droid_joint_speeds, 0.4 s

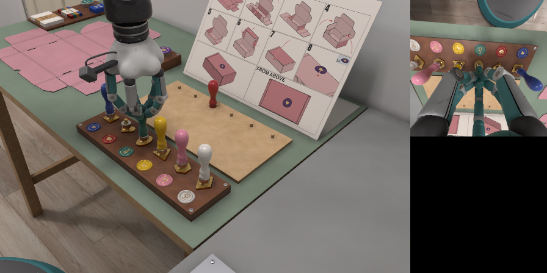R joints 19 30 120 1 30 -73, 488 -143 100, 2 0 -100, 60 80 1, 17, tips 0 -14 145, 15 -5 145, 10 15 146, -10 14 146, -15 -5 145. Torso joints 725. Camera 248 -753 527, 43 67 -61, 85 -53 1

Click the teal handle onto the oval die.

[0.00, -0.04, 0.00, 0.00, 0.03, 0.00, 0.79, 0.000, 0.000, 0.000, 0.000, 0.000, 0.000, 0.000, 0.000, 0.000, 0.000, 0.000, 0.000, 0.000, 0.000, 0.000, 0.002]
